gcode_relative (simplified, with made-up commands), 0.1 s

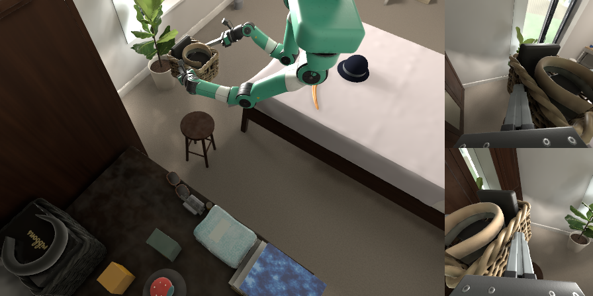R 397 -293 1211, 90 -1 -44, -13 -96 -24, 0. L 516 -121 1212, 36 -82 -44, -83 -50 25, 0. Base. Camera 302 904 2243, 0 -49 -87, -100 -1 1

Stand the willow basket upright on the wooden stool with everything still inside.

T1 G91 G1 X0.0 Y0.0 Z-5.3
T2 G91 G1 X0.0 Y-0.4 Z-4.8
M100 (base) 0.3 -0.2 0.0
